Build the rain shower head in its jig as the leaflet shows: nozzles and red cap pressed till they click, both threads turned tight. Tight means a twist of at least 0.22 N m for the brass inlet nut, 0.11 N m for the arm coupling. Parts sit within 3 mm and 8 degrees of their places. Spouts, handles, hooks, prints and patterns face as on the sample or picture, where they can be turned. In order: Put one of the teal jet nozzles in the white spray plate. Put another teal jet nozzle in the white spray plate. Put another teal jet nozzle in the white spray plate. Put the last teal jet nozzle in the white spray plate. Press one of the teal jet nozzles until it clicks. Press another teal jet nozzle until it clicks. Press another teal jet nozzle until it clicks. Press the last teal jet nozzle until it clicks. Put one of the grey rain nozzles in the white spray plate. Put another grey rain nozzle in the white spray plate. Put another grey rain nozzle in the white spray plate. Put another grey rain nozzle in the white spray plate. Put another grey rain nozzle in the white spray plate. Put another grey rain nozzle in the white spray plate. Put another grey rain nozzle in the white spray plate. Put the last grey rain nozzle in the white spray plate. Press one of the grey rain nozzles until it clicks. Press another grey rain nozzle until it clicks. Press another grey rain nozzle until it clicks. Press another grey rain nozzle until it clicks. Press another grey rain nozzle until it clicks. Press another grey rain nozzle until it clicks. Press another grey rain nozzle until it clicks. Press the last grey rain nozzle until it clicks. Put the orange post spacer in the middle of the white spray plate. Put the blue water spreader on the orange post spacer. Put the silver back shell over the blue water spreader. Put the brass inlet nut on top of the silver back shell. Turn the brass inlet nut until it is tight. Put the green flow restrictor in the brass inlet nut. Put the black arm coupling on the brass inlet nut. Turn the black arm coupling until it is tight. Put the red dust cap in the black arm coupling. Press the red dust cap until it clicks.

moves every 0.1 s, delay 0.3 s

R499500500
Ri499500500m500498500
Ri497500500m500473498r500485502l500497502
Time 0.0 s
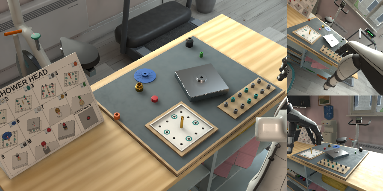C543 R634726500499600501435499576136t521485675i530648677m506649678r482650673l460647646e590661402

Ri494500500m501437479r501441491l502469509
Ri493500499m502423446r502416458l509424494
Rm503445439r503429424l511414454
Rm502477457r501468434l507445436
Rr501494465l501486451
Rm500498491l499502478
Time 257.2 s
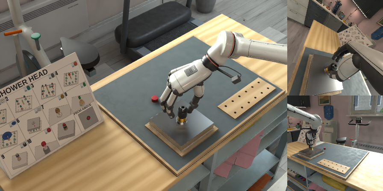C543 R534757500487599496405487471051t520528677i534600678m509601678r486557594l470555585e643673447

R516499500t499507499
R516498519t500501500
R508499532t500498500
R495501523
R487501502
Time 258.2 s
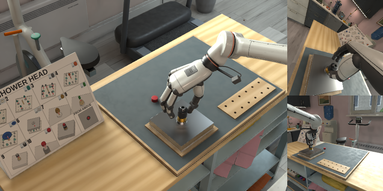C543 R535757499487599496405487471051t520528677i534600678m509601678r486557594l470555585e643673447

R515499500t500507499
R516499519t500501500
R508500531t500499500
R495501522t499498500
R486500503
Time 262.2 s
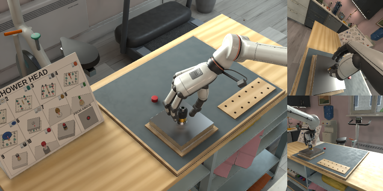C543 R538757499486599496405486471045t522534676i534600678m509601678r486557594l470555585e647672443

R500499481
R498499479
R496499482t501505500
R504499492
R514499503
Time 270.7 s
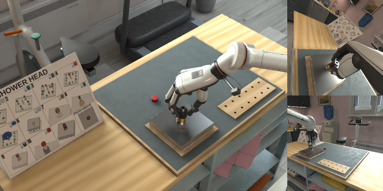C543 R538758501486599500401486502028t520542676i534591678m509593678r485561579l469559572e653673438

Rt502509498i499496499m500495498
R501498500t500499500i500501500m500501500
Rt500499500
Rt500498500i500502500m500501500
Rt500498500i500502500m500502500
Rt500495500i500504500m500504500r500500501l500500501
Rt501495500i500505500m500504499r500500504l500499502
Ri500503500r500499506l501497508
R501496500t502498500r500497510l501498505
R501481500l501498507
R500467502r500499503l501499506
R497472507500500499500r500500503
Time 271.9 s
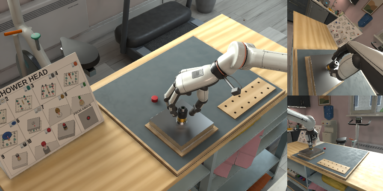C543 R538758501486599500401486503041t520536676i534597678m509598678r486560585l469557577e653673438

R492486513500500498500
R485495522500501497500
R480496531500501497500r500499502
R476497537499501497500
R474498541500501496500
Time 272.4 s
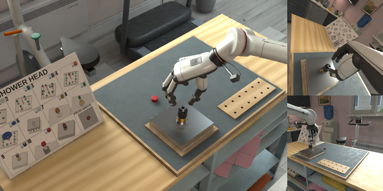C543 R535747505488599501401488502041t521535676i534597678m509598677r486558592l470555584e652672439

R474503541500501496500
R474509540500501497500
R477518536501502498500
R480525530501501498500
R486531522501501499500
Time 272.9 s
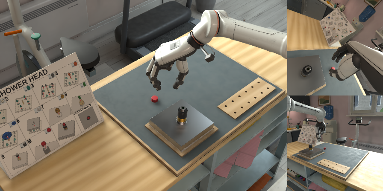C543 R522747526496600499400496504041t521535676i534597678m509598677r486557594l470555584e634675457

R491535514501501500500
R497531506
R500524501
R502518499
R501513499
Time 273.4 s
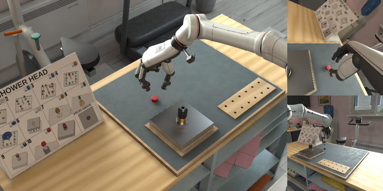C543 R513763538500600499400501506041t521535676i534597678m509598677r486557594l470555584e620682471

R501507499
hold
hold
R501498500
R501499500t500501500i500499500m500498500
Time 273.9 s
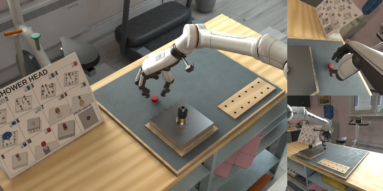C543 R513771538500600499400500506041t521535676i534597678m509598677r486557594l470555584e619683472

R501501500500499499500i499500500m500499500
R501505500t501510498i499496499m500496499r500500498l501500498
R501508500t500503500i500497500m500497500r500500501l501500500
R501510499t500506499i500497500m500497499r500500499l500500499
R501509500t499496501i500502501m500500501r500500501l500500501
R501508500t500502500i500499500m500499500
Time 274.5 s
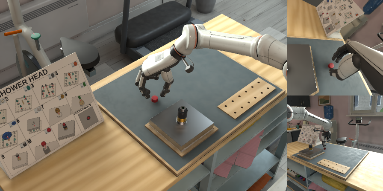C543 R513772539501600500400501505034t522540675i533595677m509596677r486557593l470555583e618683472

Rt501511498i499495499m500494499r500501497l501501498
Rt500501500i500499500m500499500r500500501l501500500
Rt500506499i500497499m500497499r500500498l500500498
Rt499492502i501503501m500504501r500500502l500499502
Rt499497502i501500501m500499501r500500501
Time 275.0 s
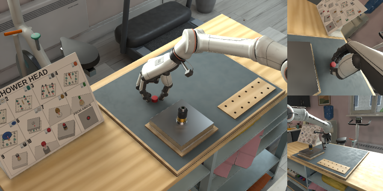C543 R513776539501600500400501505023t522546675i533591677m509591677r486558592l470556583e617684473

R500500499t500500501i500498501m500498501
R499501499t500504500i500495500
Rt500505500i500494500m500495500
R501499499t500504500i500495500m500496500
Rt500504500i500494500m500495500
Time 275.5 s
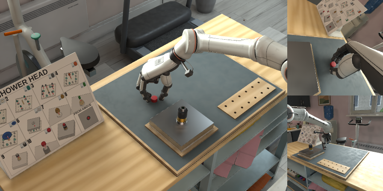C543 R513777539500600500400500505026t521543677i534591678m509590678r486557594l470555585e617684473

Rt500499500i500499500m500499500
Rt500505499i499497499m500499499r500500499l500501499
Rt501510497i499495498m500497498r500500496l501501497
Rt501514496i499493498m500495498l501501496
Rr500500496l501501496
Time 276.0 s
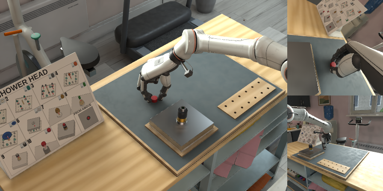C543 R513776538500600500400500505020t521545677i534587679m509586678r486557594l470555585e617684473

Ri499493498m500495498r500500496l501501496
Rr500500496
Rr500501496l500501497
R501497500r500501496l500501497
R501484500
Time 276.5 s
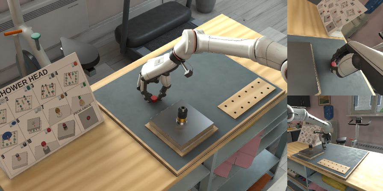C543 R513777538500600500400500505017t521548676i534587678m509586677r486557588l470557579e617684473

R501468500r499501496l500501497
R501460500
R502460499
R505459494r500502498l500501498
R509457487
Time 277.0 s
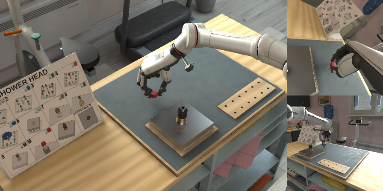C543 R513768538500600500400500505017t521548676i534587678m509586677r486558582l469558574e618683472

R515460477
R520466469
R524476464500500500500
R527485461
R528494459
